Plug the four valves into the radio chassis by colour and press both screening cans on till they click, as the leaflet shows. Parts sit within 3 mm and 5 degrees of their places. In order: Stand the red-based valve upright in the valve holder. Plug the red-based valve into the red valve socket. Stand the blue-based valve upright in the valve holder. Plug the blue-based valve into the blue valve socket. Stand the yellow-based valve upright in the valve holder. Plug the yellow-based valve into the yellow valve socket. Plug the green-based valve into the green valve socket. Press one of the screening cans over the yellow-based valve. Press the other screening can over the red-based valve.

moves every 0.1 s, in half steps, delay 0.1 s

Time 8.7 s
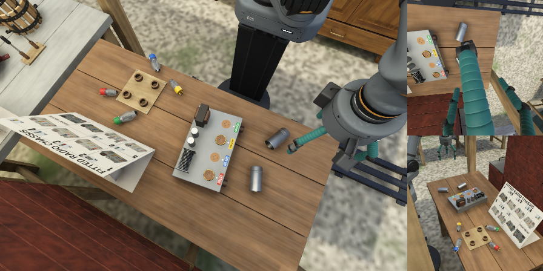C572 R565623285507600496595495529128e562537345

hold
R495500504500498500500
R484498508499494502500
R464496518496486502500
R442494529494478505500
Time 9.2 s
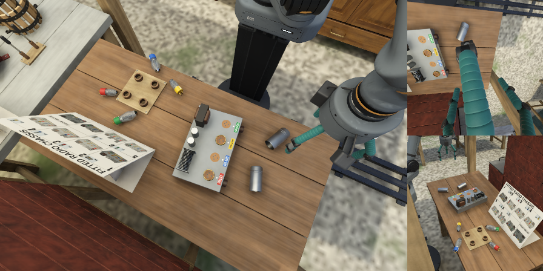C572 R561622286506600495594496535128e561535348

R424494540492474507500
R413498544492470507500
R408506548494466508500
R403512547494466511460
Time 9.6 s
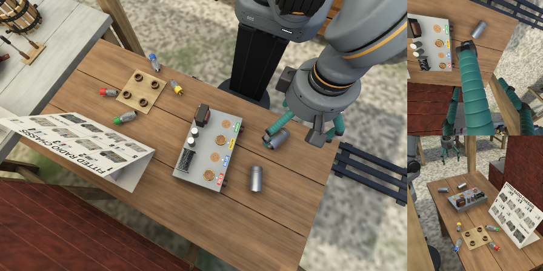C572 R546622294503599490585503552128e556532356

R405516548494466511460
R408518548496468512460
R408518548496468512460
R408520545497468513460
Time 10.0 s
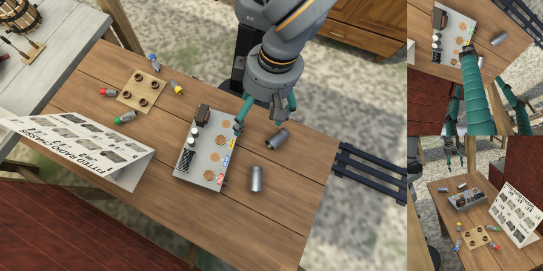C572 R525625305498599485569512572110e548529365

R406522547497470513460
R405522548499468514465
R405522548502468514500
R406524547502470514500
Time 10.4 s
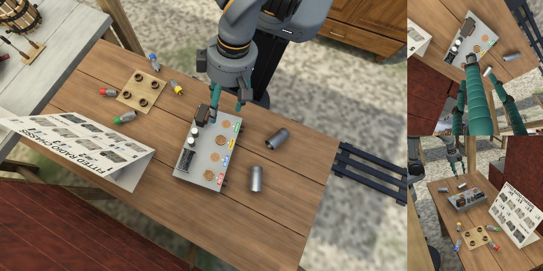C572 R501631316491598482545520587070e537528371

R410524545503470512500
R410524545506470512500
R409526546507470513500
R406528547509470512500
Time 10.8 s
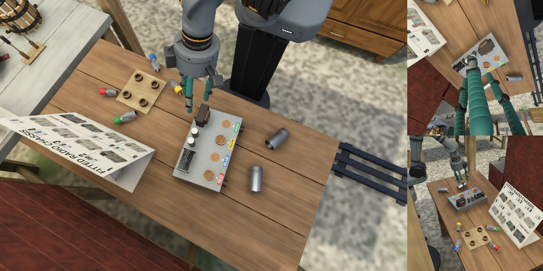C572 R484636325487598482525520595062e529529372

R405530548507470510500
R406528547508470509500
R409530546508470509500
R408530545508470509500
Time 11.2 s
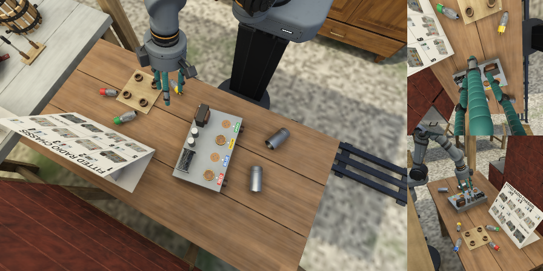C572 R461643336484598485498514599062e509531373

R408532545508468506500
R409532543509468505500
R410534545509470505500
R413534544508470503500
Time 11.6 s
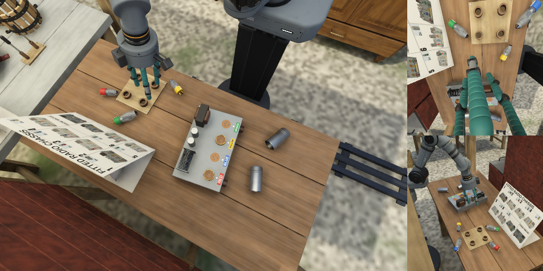C572 R441650346484598488474507596062e491537375

R412536543506468502500
R409538543506466499500
R409542543506466499500
R411542540504468501500
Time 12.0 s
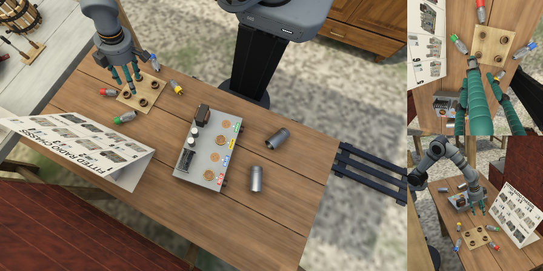C572 R421659356488599490451503587062e472547379

R415544538502468501500
R418548535499466502500
R416554534498466503500
R417562529499464504500
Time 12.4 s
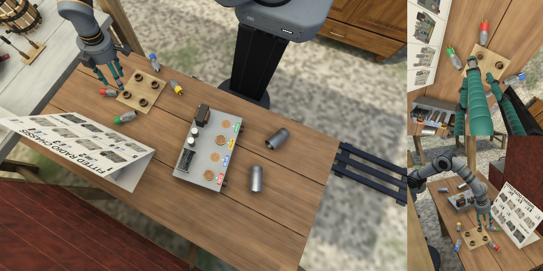C572 R405668363490599488433502574062e460557384

R425568523498466506500
R435568513496472505500
R446560504496478505500
R460550497496486505500
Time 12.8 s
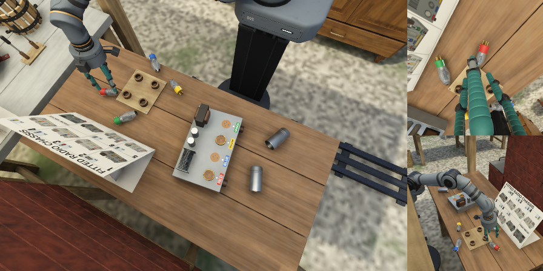C572 R389684368492599485416502555062e445583390

R472536494498492506500
R485520493499498504500
R492508494
hold
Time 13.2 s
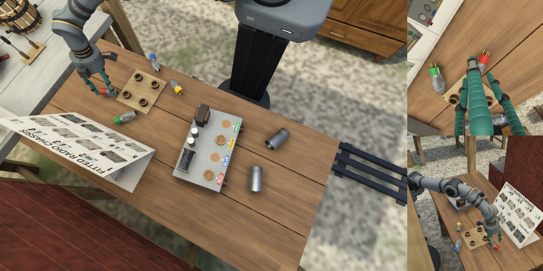C572 R385690367491598484414500552062e444591391

hold
R498500499
hold
hold
R500502500
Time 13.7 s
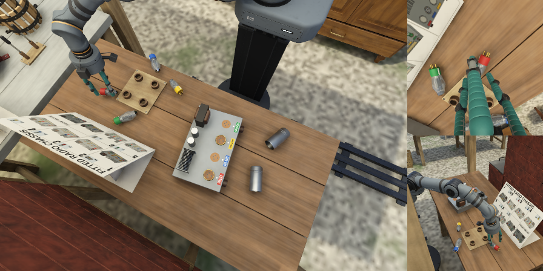C572 R385690367490598484414500552062e444591391

R501508506
R500518513499502502500
R497530513
R497536508
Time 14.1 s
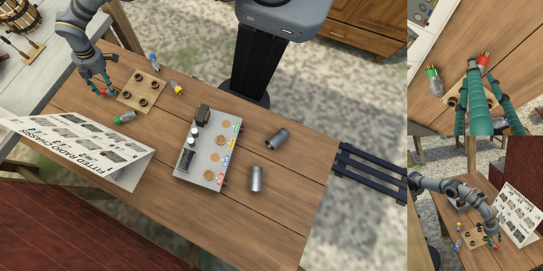C572 R385693368489598483415500553062e443593392

R497532500
R497522498500500500470
R497512498
R498506499
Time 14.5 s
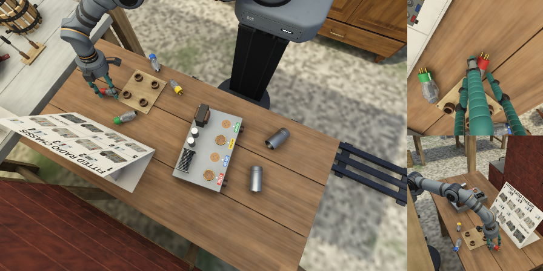C572 R384699368490598483415500553061e443598392

hold
hold
hold
hold
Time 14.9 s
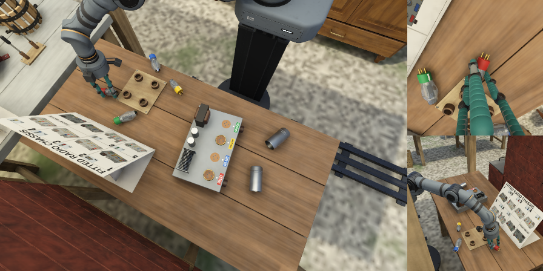C572 R384699368490598483415500553044e443599392

hold
hold
R500494500
R500484500
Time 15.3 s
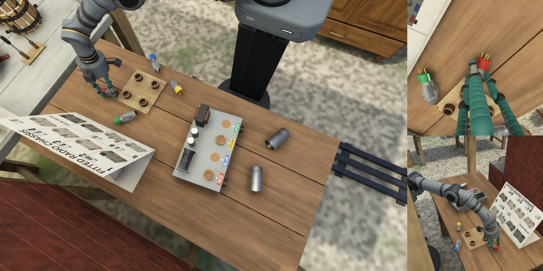C572 R384699368490598483415500553044e443599392

R503474500494504498500
R506466499489510494500
R508462503484518488500
R512464501476526482500
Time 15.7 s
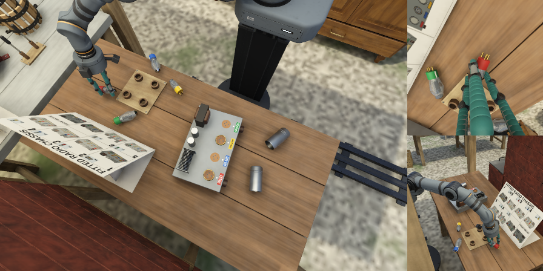C572 R385692368492597477419507559044e443593395

R516470499465534476500
R520474497458538473500
R521476499456540469500
R524478498454540467500
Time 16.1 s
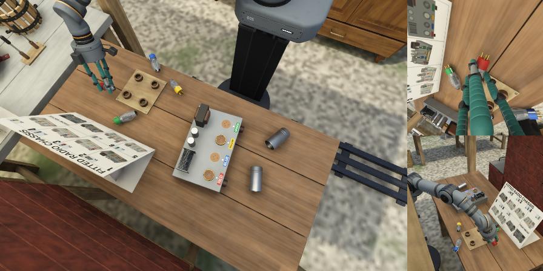C572 R388686368499590456438535571044e441593403

R524480498454538465500
R524480498454538465500
R524480498454538462500
R526478499452538461500
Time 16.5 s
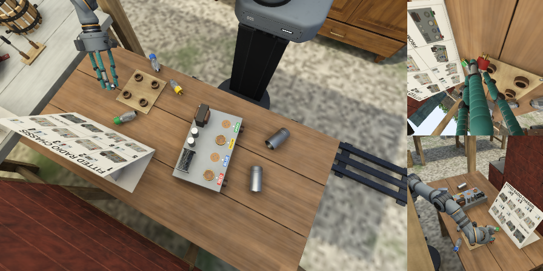C572 R393681368503566425478573564044e440599419

R527480498452534461500
R523482500454532462500
R523486500455532463500
R523490500457532464500
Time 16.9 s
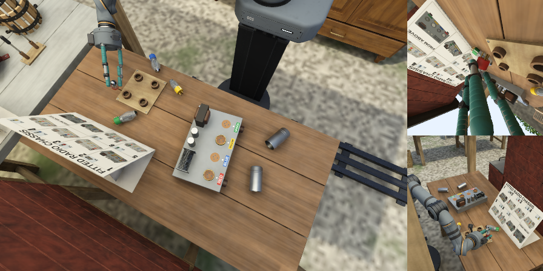C572 R398677368496536407515592535044e441607429

R520496500458530466500
R517506501462526468500
R512516501471520475500
R507520500482516484500
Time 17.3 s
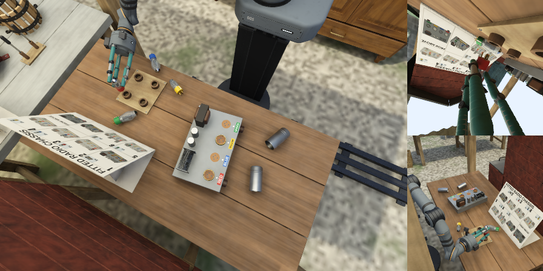C572 R402678368484514402539592507043e443615432

R503518500492508491500
R501514498
hold
R500504500500502500500
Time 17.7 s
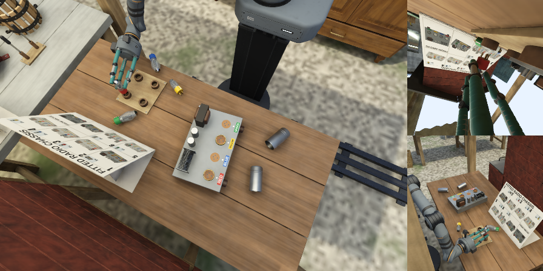C572 R402681368479509403544590499043e445622433

hold
hold
hold
R499504502
R500510503499500502500
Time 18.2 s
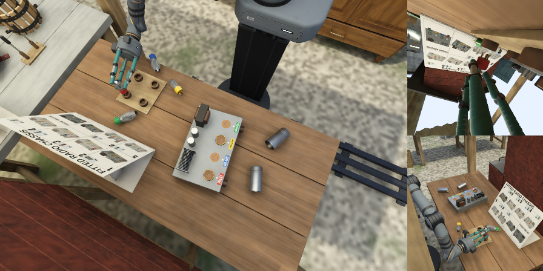C572 R402681368478509403544590498043e445623433

R500514503
R499516502
R499520502
R500520500
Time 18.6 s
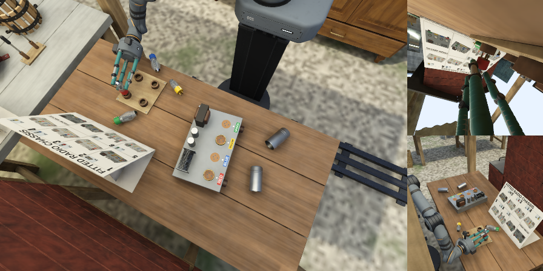C572 R402684368479508403544590498043e447627433

R500516500
R500512500
hold
R500502500502500501500
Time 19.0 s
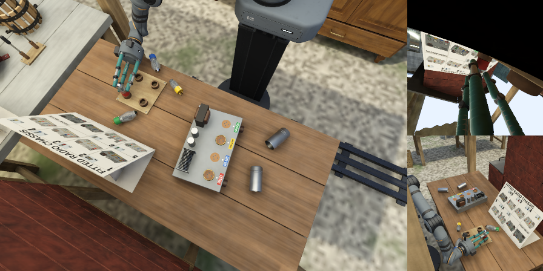C572 R402687368479508403544590498043e449631433

hold
hold
R500502500500500500515
hold
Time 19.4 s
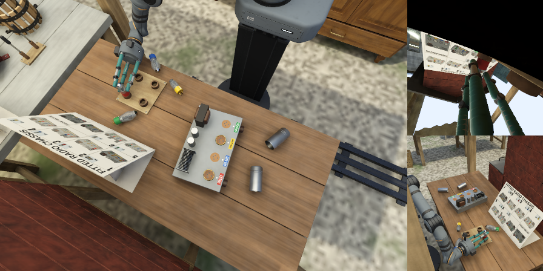C572 R403687368479508403543590498043e449631432

hold
hold
hold
hold
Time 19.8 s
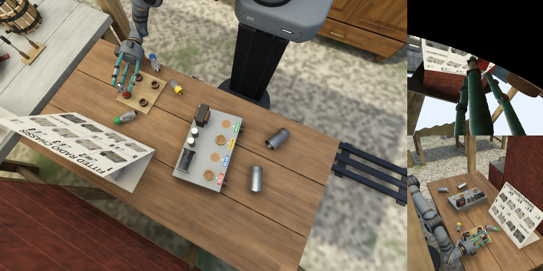C572 R403688368478508403543590498059e449632433

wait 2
R501498506
R502494514
R503488525501500498500
R507484530503498492500
